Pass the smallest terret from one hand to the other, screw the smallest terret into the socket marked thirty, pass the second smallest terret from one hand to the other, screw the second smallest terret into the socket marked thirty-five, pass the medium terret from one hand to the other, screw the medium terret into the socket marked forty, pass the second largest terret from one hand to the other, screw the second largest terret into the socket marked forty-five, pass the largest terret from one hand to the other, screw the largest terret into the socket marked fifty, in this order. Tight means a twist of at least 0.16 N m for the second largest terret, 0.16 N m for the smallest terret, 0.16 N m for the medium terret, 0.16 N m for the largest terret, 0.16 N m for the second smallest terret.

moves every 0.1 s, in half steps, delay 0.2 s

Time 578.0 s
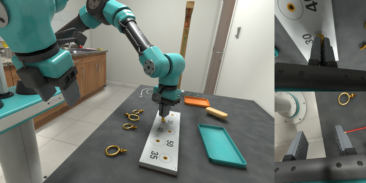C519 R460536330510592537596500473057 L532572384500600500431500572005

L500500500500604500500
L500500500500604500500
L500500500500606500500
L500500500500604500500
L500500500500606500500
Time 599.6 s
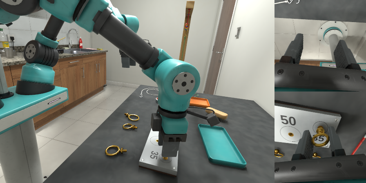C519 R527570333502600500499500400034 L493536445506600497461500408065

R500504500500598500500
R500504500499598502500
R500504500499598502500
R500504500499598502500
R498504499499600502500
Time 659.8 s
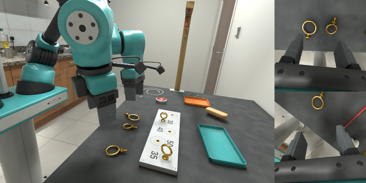C519 R480543330507598520563511424062 L503556383511599495461500408065

R436476496505444485500 L504542480
R459484497504466489500 L500528494
R479492500502482494500 L499516502
hold
hold
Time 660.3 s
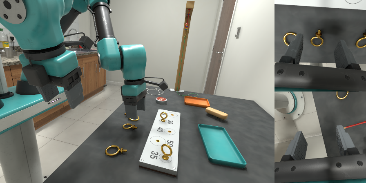C519 R461536329509595529595500470062 L505567372512599495461500408065

hold
L501504498500500500465
L503510499
L502520501
L504528501
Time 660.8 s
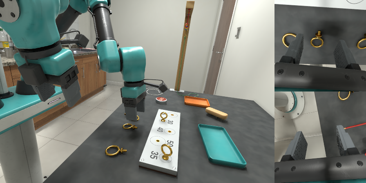C519 R460536329508595529596500473062 L505568372512599495461500408060

L504534499501502498500
L504536499
L504534499
L504530499
L503526499
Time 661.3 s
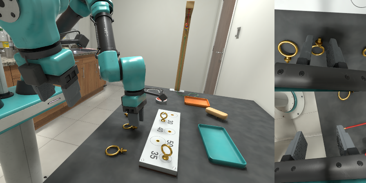C519 R460536329508595529596500473062 L506576372513599495460500408030

L503520499
L501514498
L500508500
hold
hold
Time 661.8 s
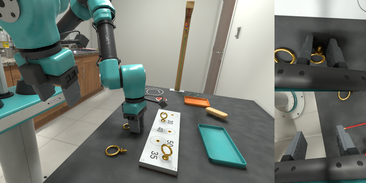C519 R460536329508595529596500473062 L506582372513599495460500408030

L500500500500500500470
hold
hold
hold
hold
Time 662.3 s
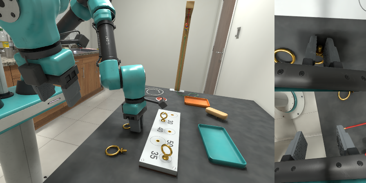C519 R460536329508595529596500473062 L506582372513599495460500408017

hold
L500492500
L500480500
L501466498497498501500
L500456500495494503500
L500452500490484505500
R502500501 L500456500482470511500
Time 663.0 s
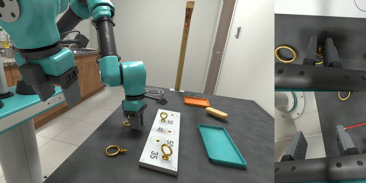C519 R460536329508595529596500473062 L506578372513599494461499408017

R512498508502500501500 L500466500473456519500
R526496519504500499500 L501474498467446525500
R547494532509500497500 L501474498465440531500
R563490545514500496500 L498474499466440535500
R577488554516500497500 L498476499466442540500
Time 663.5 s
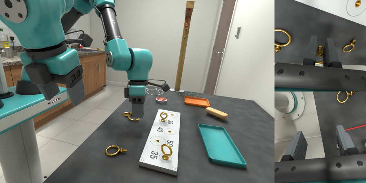C519 R463535331509595531596500473062 L506567372505597476495477403017

R584486558516500495500 L501474498470444543500
R588486560516500495500 L500474500472446548500
R587486561517500493500 L500474500473448552500
R586490561519500493500 L500474500474450557500
R577494556516502495500 L499474502475454557500
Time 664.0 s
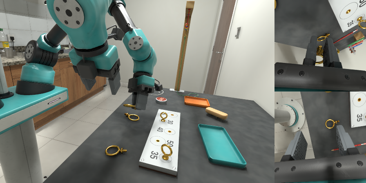C519 R484532346512589544596500473062 L506560371492585447557461428017

R561508551511500497500 L499476502480460557500
R544520546508500496500 L499478502483466553500
R528532536505500497500 L499484502487476542500
R514536530 L499490502491486527500
R507530519 L500496500496494511500
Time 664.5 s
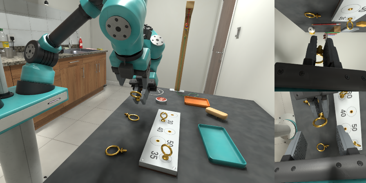C519 R502533361515582554596500473062 L506553371480563425594490467017

R502518513
R501508504
hold
hold
hold
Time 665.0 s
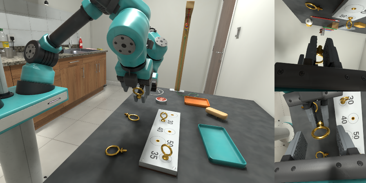C519 R505539366515582555596500473062 L506552372478558421596500473017

R499502502500500500492
R501504504
R502510507
R503514509498498499500
R503514509
R503512509
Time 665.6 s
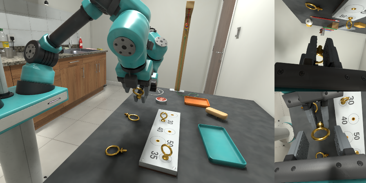C519 R505540367516582555596500473054 L506552372478558421596500473017

R502510507501500498500
R501506504
R501504503
hold
R500500500
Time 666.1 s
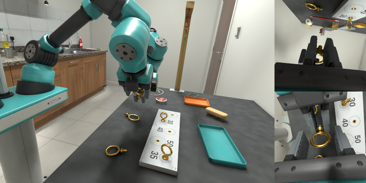C519 R505543369516582555597499474054 L506552372478558421596500473017

R500498500498498499460
R500500500498498499460
R500500500500500500460
R500500500500502500460
hold
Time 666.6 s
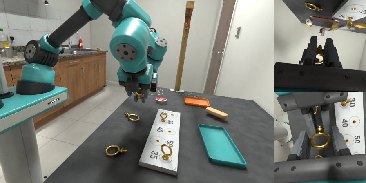C519 R506543369516582554597498475041 L506552372478558421596500473017

R500500500500500500500
hold
hold
L500500500499500502518
hold
hold
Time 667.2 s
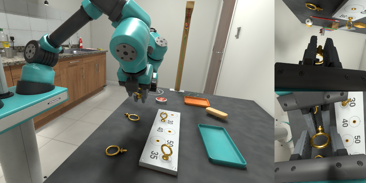C519 R505544369516582555597498475039 L506552372478558421596500473017

hold
R501498498 L501500504
R501494496 L504500514
R508496494496498501500 L508502528
R521500492485496501500 L511502543501498503500
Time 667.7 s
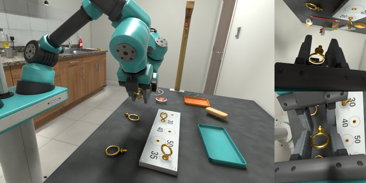C519 R505543369516582554597498475039 L506552372478557421596501473035

R540512492473492504500 L510500556507490511533
R561526492462488507500 L505496558514480523500
R578538493451484508500 L498492558519468538500
R585542496447482508500 L489488553527458548500
R581548496453484508500 L484486550531450554500
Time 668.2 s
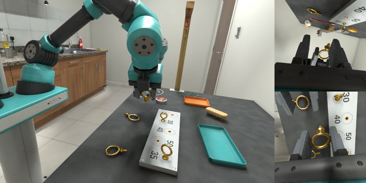C519 R514545367510591539598497481039 L508552384479559422598510481045

R568552497462486507500 L480486548532446556500
R551554497471490505500 L482484549532442556500
R532554500484494503500 L482484549531440554500
R516546501494498500500 L482484549531438554500
R508530501 L483486547530438551500
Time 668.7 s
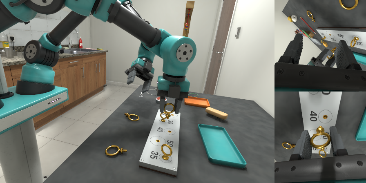C519 R533558366500600503600500495039 L504548398481569430577555534068

R504518499 L482486549530436550500
L481486546529436547500
L483484547528434545500
L482484549528432543500
L482484549528430543500
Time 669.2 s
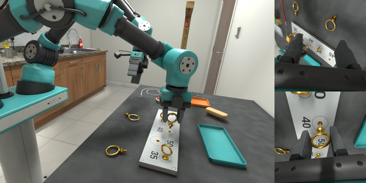C519 R536565366500600500600500496039 L499544411484579441511561578068

L482484549527428540500
L482486549526428538500
L482484549526426536500
L483484547526428531500
L485486541523434528500
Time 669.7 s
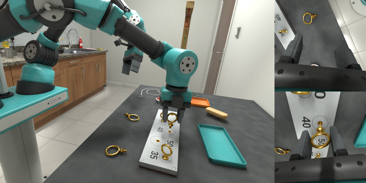C519 R536565366500600500600500496039 L494539425487587452438530572068

L487490534518444523500
L491494522512464514500
L494496513506480506500
L498498506
L499500502500498500500
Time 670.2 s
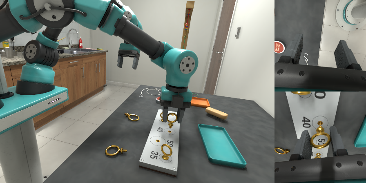C519 R536565366500600500600500496039 L490536435489592463405501530068

hold
hold
R499508497499500502500
R497514495
R499514497499498502500
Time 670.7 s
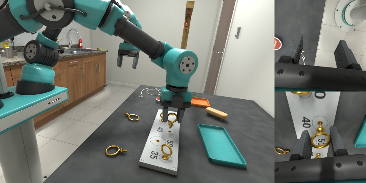C519 R536565366500600500600500496039 L490536436490592463404500527068

R501512503
R503510505
R501506504
R499504504
R499504504
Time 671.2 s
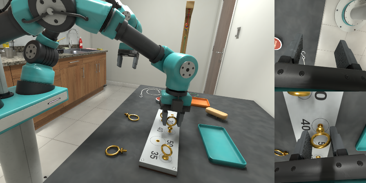C519 R536569366499600499600501497039 L490536436490592463404500527068

R501504504
hold
R501504503
R501504498 L500500500
hold
R500506500
hold
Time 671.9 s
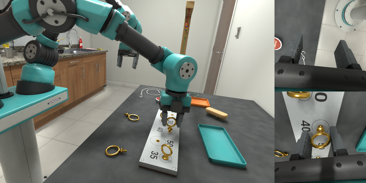C519 R536570366499600499600501497039 L490536436490592463404500527068

R501506503
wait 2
R500504500500524500500
R500504500500548500500
R502504501499572502500
R502504501499590502500
R502504501499596502500
R502504501499598502500
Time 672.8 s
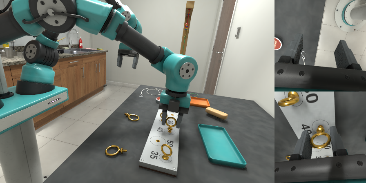C519 R536570366499600499593501464039 L490536436490592463404500527068

R502504501500600500500
R502504501500598500500
R502504501500600500500
R502504501500600500500
R501504498500600500500
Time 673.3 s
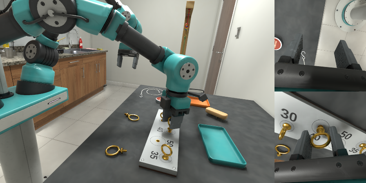C519 R536570366498600500528501404039 L490536436490592463404500527068

R501504498500598500500
R500504500500598500500
R500504500499600502500
R500504500499600502500
R500502500499600502500
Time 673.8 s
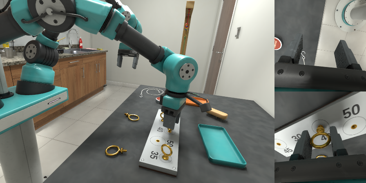C519 R536570366500600502440501420039 L490536436490592463404500527068

R500500500499600502500
R500496500499596502500
R500494500499578502500
R500494500499560502500
R500494500499534502500
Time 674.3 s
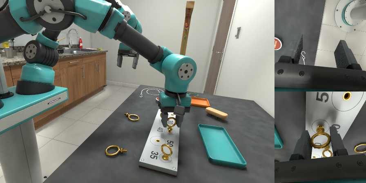C519 R536570366502600502400502500039 L490536436490592463404500527068

hold
hold
R500494500499500502511
hold
R500496500
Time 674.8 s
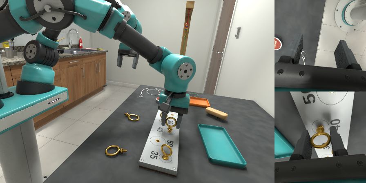C519 R536570366502600501404502528039 L490536436490592463404500527068

hold
R500502500502496501500
R500502500500476500500
R500504500500452500500
R500502500500428500500
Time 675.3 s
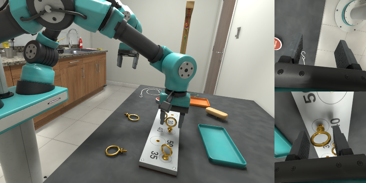C519 R536569366501600501404501527050 L490536436490592463404500527068

R501498498498412499500
R500496500498406499500
R499496502500404500500
R500496500500404500500
R500494500500402500500
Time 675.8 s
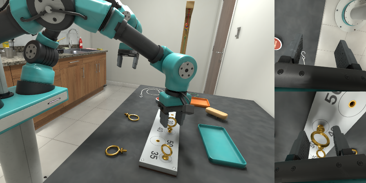C519 R536569366501600500409501459050 L490536436490592463404500527068

R500494500500404500500
R499496502501404498500
R499496502501404498500
R500496500498404499500
R500496500498404499500
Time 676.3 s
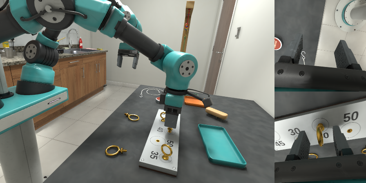C519 R536568366501600501477501403050 L490536436490592463404500527068

R500496500500402500500
R500496500500404500500
R500498500500406500500
R500498500500406500500
R500500500500404500500
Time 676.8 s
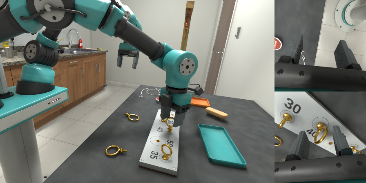C519 R536566366500600500564500423050 L490536436490592463404500527068

R500500500501402498500
R500500500501404498500
R500498500500404500500
R500500500500406500500
R500500500500404500500
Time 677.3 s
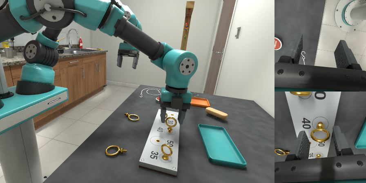C519 R536566366500600500600500505050 L490536436490592463404500527068

R500500500500408500460
R500500500500438500460
R500500500500472500460
R500500500500490500464
hold
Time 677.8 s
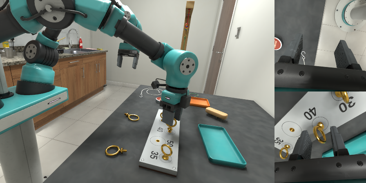C519 R536566366500600500566500576036 L490536436490592463404500527068

hold
hold
hold
hold
R500500500500544500500
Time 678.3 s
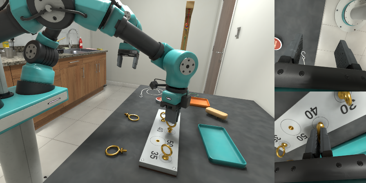C519 R536566366500600500562501578006 L490536436490592463404500527068

R500500500500588500500
R500500500500602500500
R500500500500600500500
R500500500499604502500
R500500500499604502500
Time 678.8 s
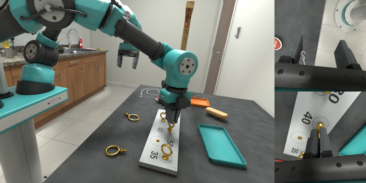C519 R536566366500600500596500528005 L490536436490592463404500527068

R500500500499602502500
R500500500499600502500
R500500500497604501500
R500500500497602501500
R500500500499602502500
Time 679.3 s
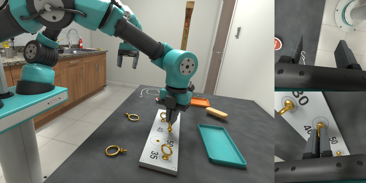C519 R536566366500600500577500436005 L490536436490592463404500527068

R500500500499604502500
R500500500499602504500
R500500500499602504500
R500498500499602502500
R500498500501602503500
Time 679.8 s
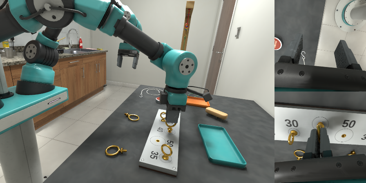C519 R536566366501600500490500401005 L490536436490592463404500527068

R500498500501602503500
R500498500501602503500
R500498500501602503500
R500498500501602503500
R500498500502602501500
